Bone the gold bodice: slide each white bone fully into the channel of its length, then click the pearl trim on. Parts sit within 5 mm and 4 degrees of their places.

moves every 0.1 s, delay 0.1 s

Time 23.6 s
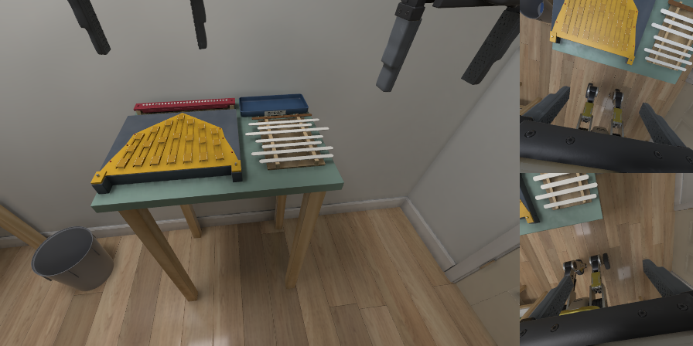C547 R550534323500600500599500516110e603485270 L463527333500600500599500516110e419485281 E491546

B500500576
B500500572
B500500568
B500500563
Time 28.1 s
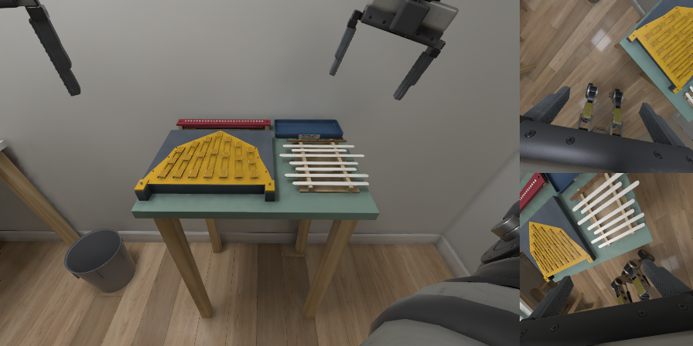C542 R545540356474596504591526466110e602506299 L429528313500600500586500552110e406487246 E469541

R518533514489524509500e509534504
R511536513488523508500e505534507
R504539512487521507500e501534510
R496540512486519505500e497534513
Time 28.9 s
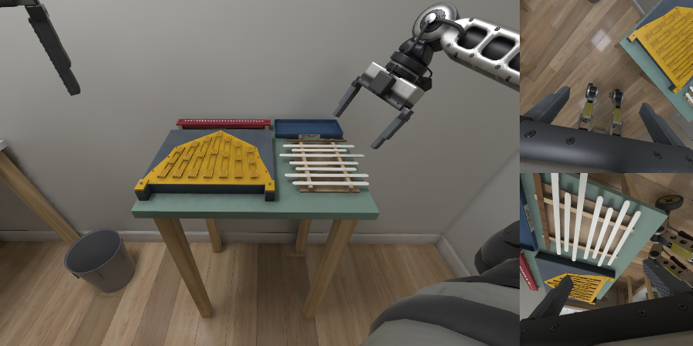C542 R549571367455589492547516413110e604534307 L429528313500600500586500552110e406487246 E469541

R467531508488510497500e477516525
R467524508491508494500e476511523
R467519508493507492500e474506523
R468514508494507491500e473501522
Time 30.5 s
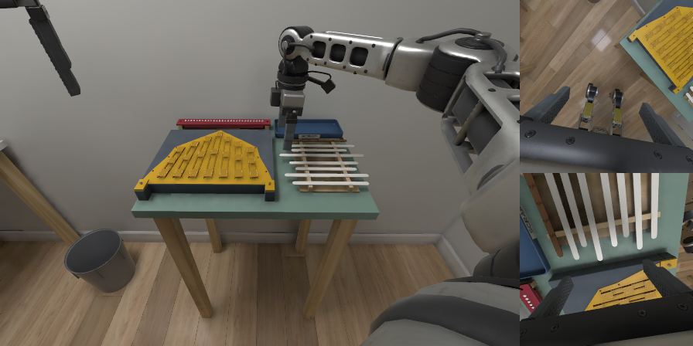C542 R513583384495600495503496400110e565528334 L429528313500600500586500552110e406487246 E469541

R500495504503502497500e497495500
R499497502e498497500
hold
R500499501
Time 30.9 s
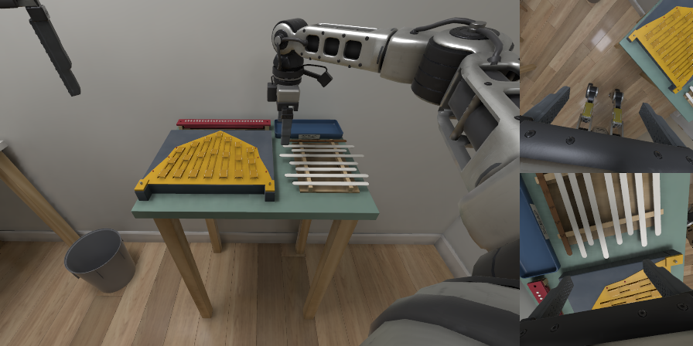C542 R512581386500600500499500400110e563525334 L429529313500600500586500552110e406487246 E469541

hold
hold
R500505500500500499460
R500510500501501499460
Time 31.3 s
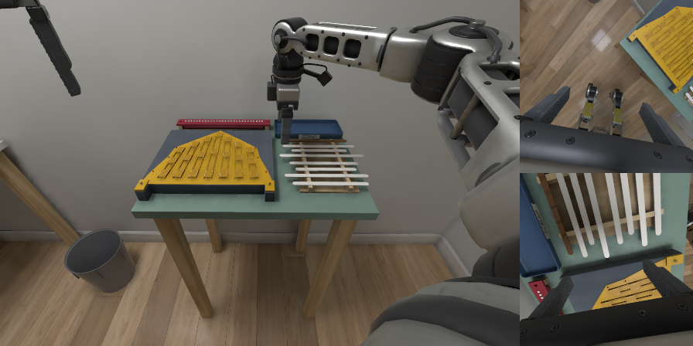C542 R512580386500600500500500400110e563525335 L429529313500600500586500552110e406487246 E469541

R500518500501501500460
R501524500500500500460
R500528500500500500468
R500527500
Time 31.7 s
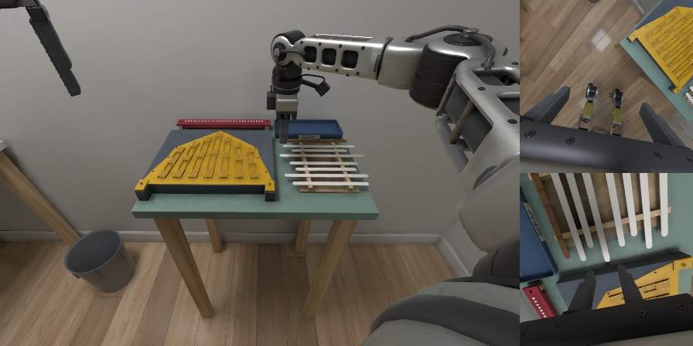C542 R513588386500600500499500400030e563528335 L429529313500600500586500552110e406487246 E469541

R500521499
R500513500
R500505500
hold
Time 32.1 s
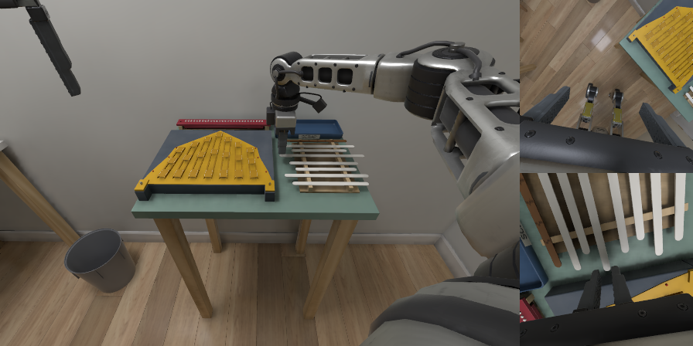C542 R512597386500600500499500400018e562531335 L429529313500600500586500552110e406487246 E469541

R500500500
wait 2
R500501500
R500503499
R500506499
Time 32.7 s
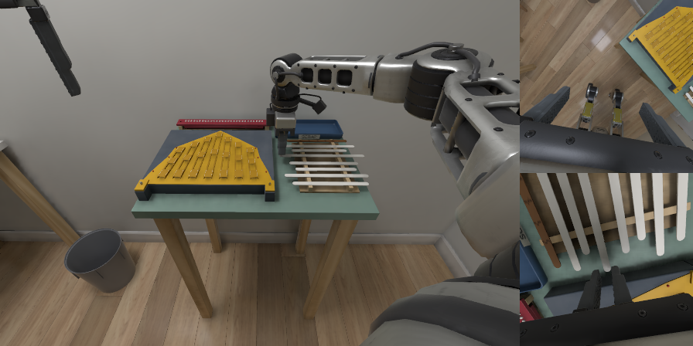C542 R512597386500600501499501400018e562532335 L429529313500600500586500552110e406487246 E469541

R501508499499499500500
R501509500
R500508500
R500506500
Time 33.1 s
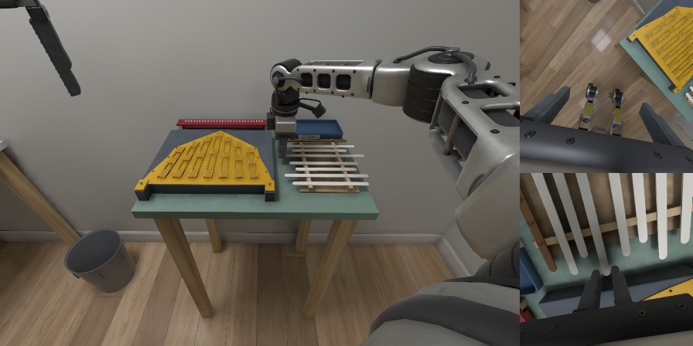C542 R513600386500600500500500400018e562533335 L429529313500600500586500552110e406487246 E469541

R500504500
hold
hold
R500500500500500500482
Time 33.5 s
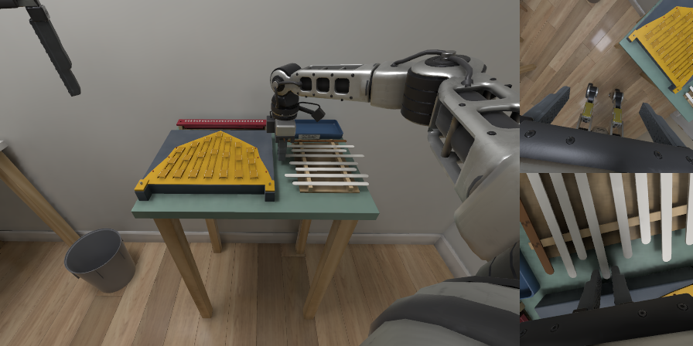C542 R513602386500600500500500400018e562534335 L429529313500600500586500552110e406487246 E469541

hold
hold
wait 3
R500497500
R500492500
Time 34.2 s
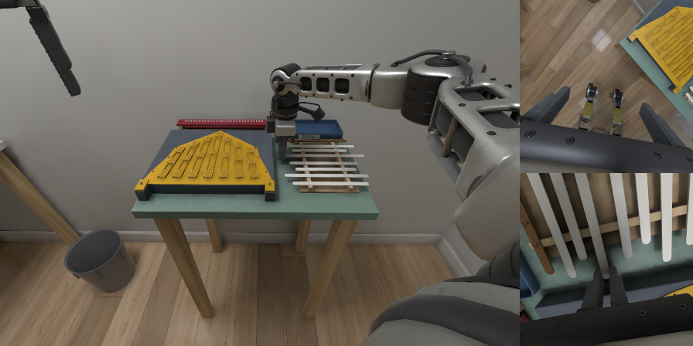C542 R513602386500600500500500400011e562534335 L429529313500600500586500552110e406487246 E469541

R500485500
R500481500
R500478500
R500478500
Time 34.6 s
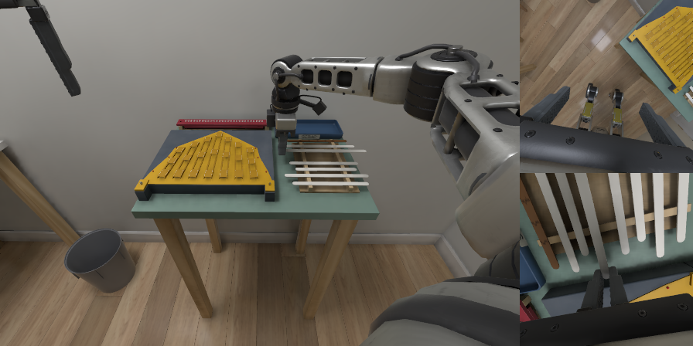C542 R513597386500600500500500400011e563532335 L429529313500600500586500552110e406487246 E469541

R500484500
R500490500
hold
R499498500501500500500
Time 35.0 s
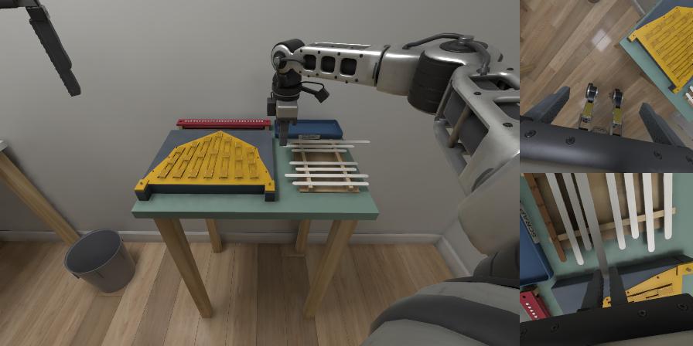C542 R513590386500600500500500400011e563529335 L429529313500600500586500552110e406487246 E469541

hold
hold
R498500496500498500500 L497500494
R495500490500495500500 L493500487
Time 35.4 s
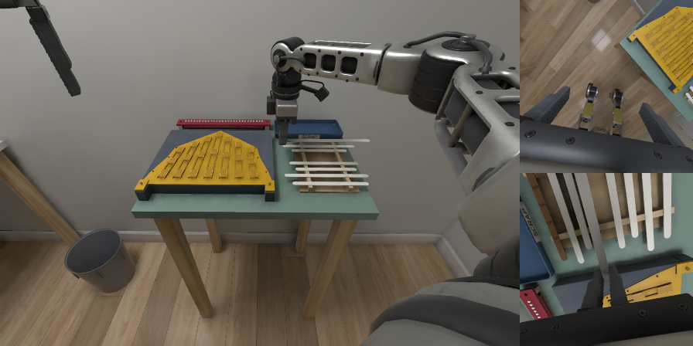C542 R513589386500600501500501400011e563529335 L429529313500600500586500552110e406487246 E469541

R490500480500490500500e504495499 L487500476
R485500472500486500500 L482500466
R482500465500483500500 L478500457
R480499462499482500500 L476499453e476503455
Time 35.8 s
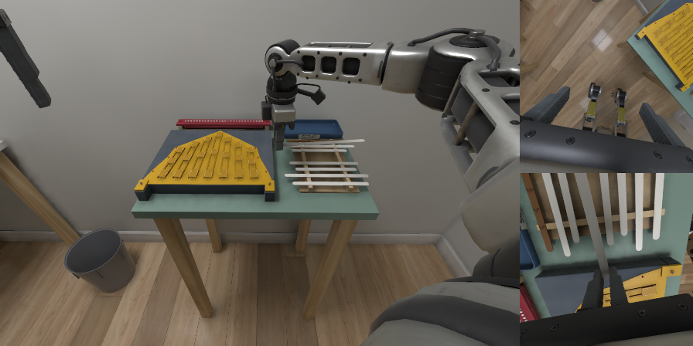C542 R508589378500600501513501401011e565527334 L424529303500600500586500552110e399487236 E469541

R480500461499481500500 L476499452e479505453
R480500461499481500500 L476500453e480509454
R479500462499481500500 L475500453e482514455
R479500462499481500500 L475500453e484517456
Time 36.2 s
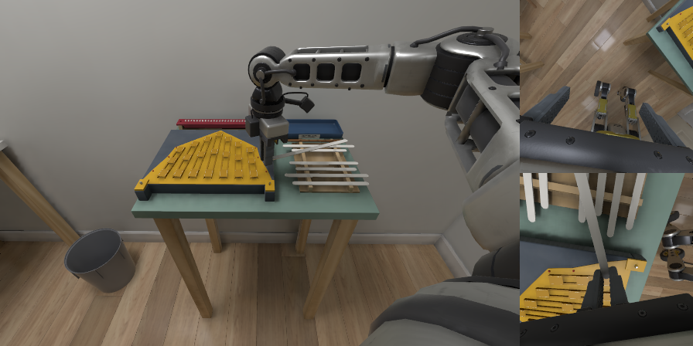C542 R500589362500600501540500408011e566527334 L414529283500600501586500552110e389489217 E469541

R479500461500481500500 L477500455e487518459
R480500461500481500500 L480500460e491518465
R480500462499481500500 L485500471e494515475
R480500462499481500500 L490500483e497509486
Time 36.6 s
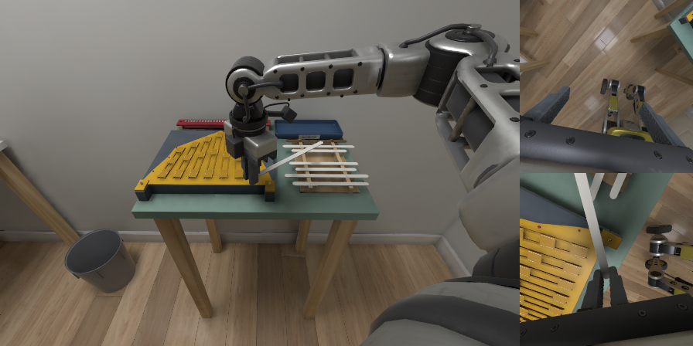C542 R491589345500600501564500423011e562526335 L404529264500600501586500552110e383497199 E469541

R479500462500481501500 L495499493
R479501461500481501500
R480500462499481500500 L500500500
R480500462499481499500
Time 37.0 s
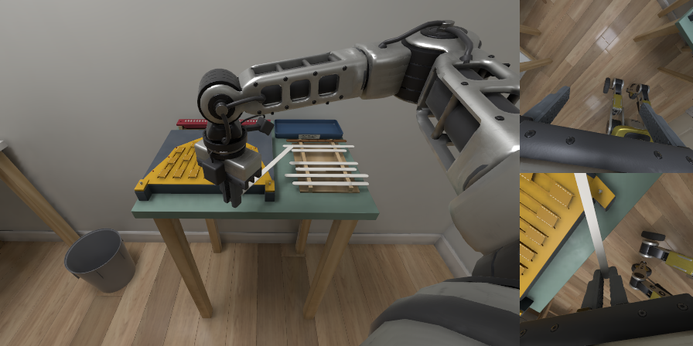C542 R482589329499600500583501445011e554525336 L401528260500600500586500552110e383499195 E469541

R480501461500481500500
R480503461500481500500
R480507462499481500500e465500498
R480511463499481500500
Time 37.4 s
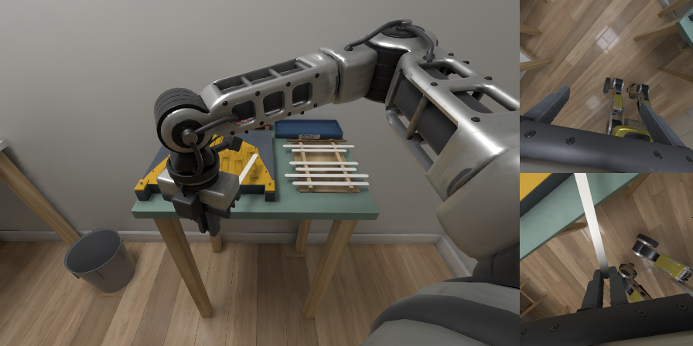C542 R473590312500600500595500470011e540525337 L401529260500600500586500552110e383499195 E469541

R482512466500483501500
R485512472500486501500
R490510482500491500500
R495506490499496500500
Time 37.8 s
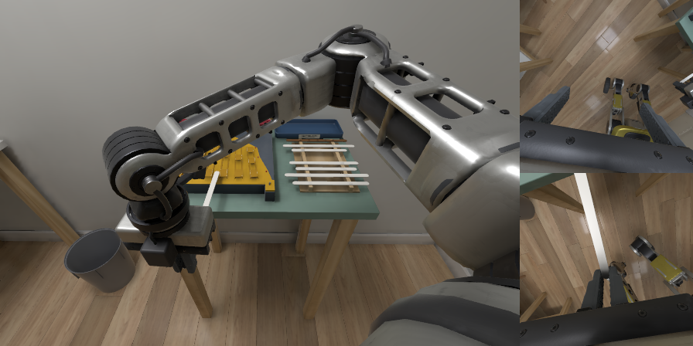C542 R466594298500600500600500495011e526527335 L401528260500600500586500552110e383499195 E469541

hold
hold
hold
R499501501
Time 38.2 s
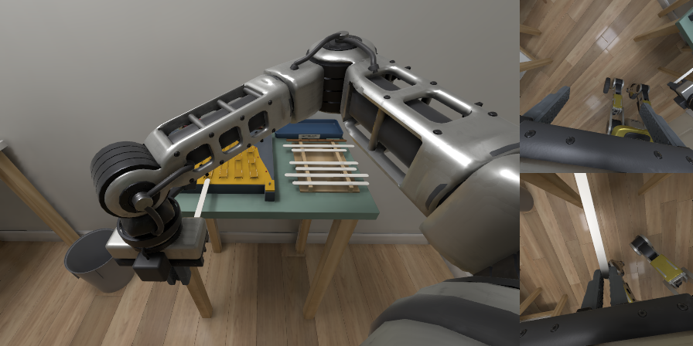C542 R464596295500600499600500499011e524528335 L401528260500600500586500552110e383499195 E469541

R499503502501499500500
R500505502
R500505503500499500500
R500503505
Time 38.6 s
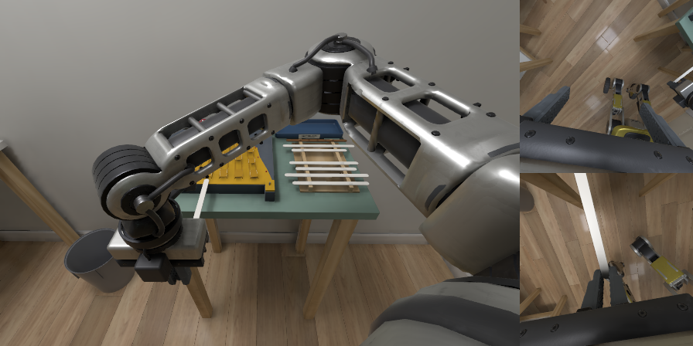C542 R464597296500600500600500500011e524528335 L401528260500600500586500552110e383499195 E469541

R500501509
R500500516
R500500525
R500500537
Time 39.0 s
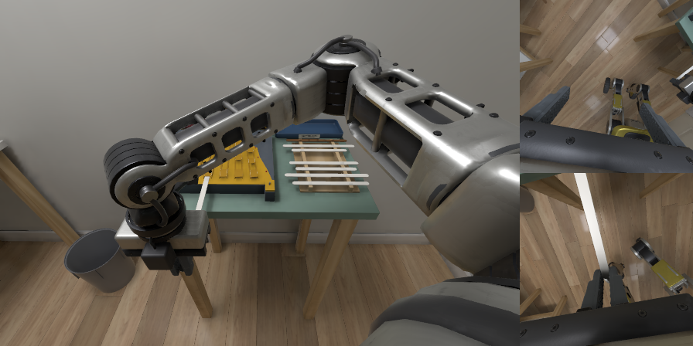C542 R464598301500600499600500500011e526529336 L401528260500600500586500552110e383499195 E469541

R500500546
R501500551
R501500552
R500500552
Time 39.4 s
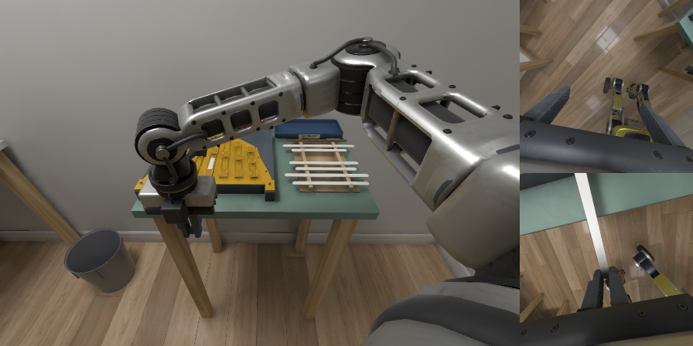C542 R464598321500600499600500500011e533530337 L401528260500600500586500552110e383499195 E469541

R500500552e505498500
R500500549 Le500499500
R500499543e500501500
R500500530
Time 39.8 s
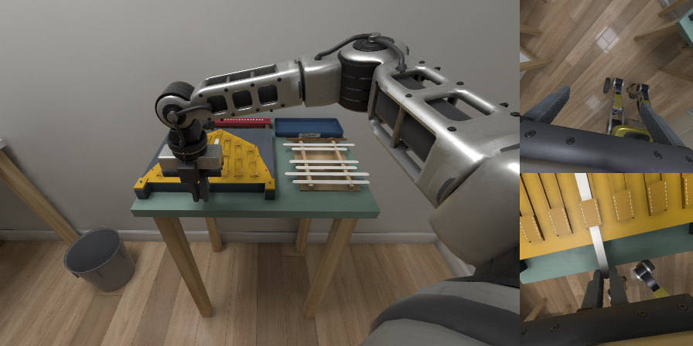C542 R465598342500600498600500500011e536530337 L401528260500600500586500552110e383500195 E469541

R500500519
R499499509
R500500504
hold
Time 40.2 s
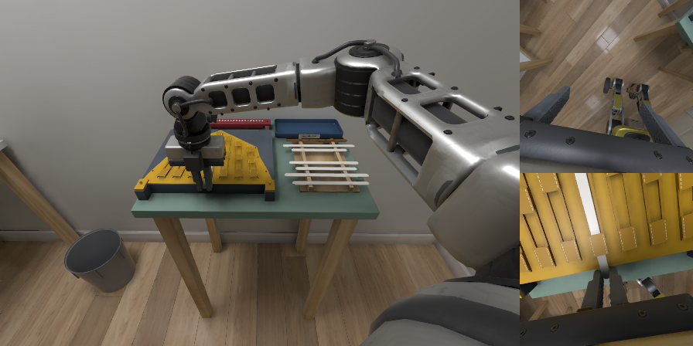C542 R465598350500600499600500500011e535531337 L401528260500600500586500552110e383499195 E469541

R500500501
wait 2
R500500501500500500510 L500500500
R500500501500500500504
hold
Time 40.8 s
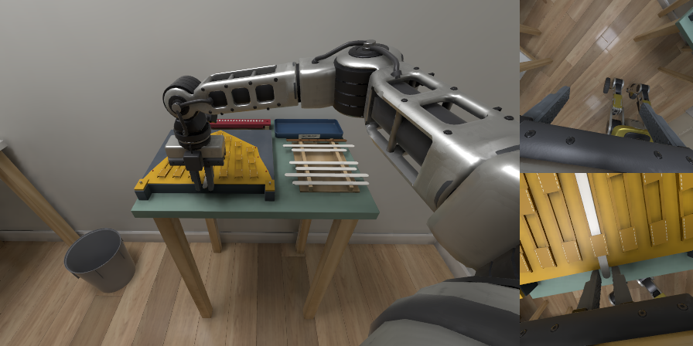C542 R465598350500600499600500500019e535531337 L401528260500600500586500552110e383499195 E469541

hold
R500499501
R500496501
R500491501
R500485501
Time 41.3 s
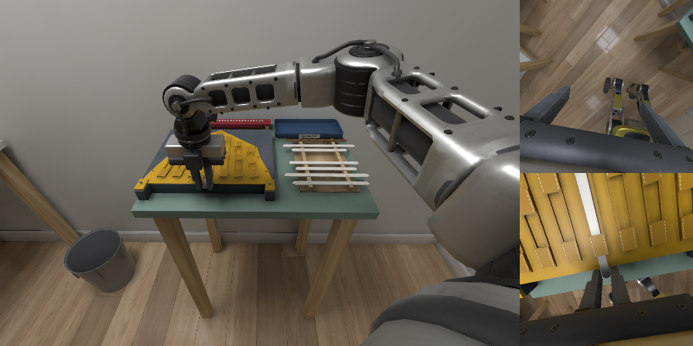C542 R465597350500600499600500500015e535531337 L401528260500600500586500552110e383499195 E469541

R503484500500503500500
R506485501500506500500
R512490503500510500503
R517495505500515500500
